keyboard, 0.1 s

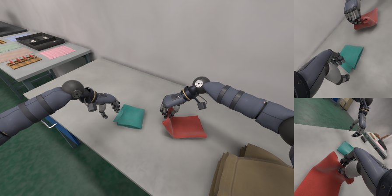R 104 501 424, -12 99 0, -99 -12 1, 6, tips 15 33 125, 22 55 126, 4 54 127, -13 48 122, -28 49 109. L -178 481 422, 1 100 0, -74 1 -67, 42, tips 15 -18 124, 21 -75 126, 4 -75 126, -13 -76 122, -27 -78 109. Base. Head 0 42. Camera 1389, 0 67 74, 100 0 0

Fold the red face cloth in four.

R> d7 r5 s1 j1 x6 L> x1
